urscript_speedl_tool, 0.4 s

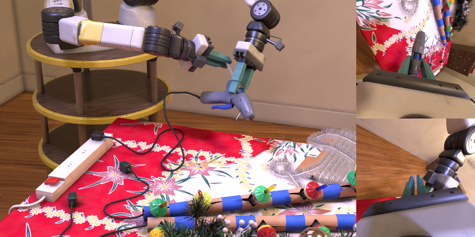R 139 582 1759, 78 40 47, 56 -78 -27, 10. L 168 647 1667, -36 78 -52, -55 -63 -55, 33. Camera 825, 0 40 92, 100 1 0

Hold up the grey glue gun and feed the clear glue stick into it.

speedl(in_tool([-0.010, 0.000, 0.000, 0.00, 0.00, 0.00]), a=5) # right
rq_move(255) # right
speedl(in_tool([0.000, 0.000, 0.000, 0.00, 0.00, 0.00]), a=5) # left
rq_move(197) # left
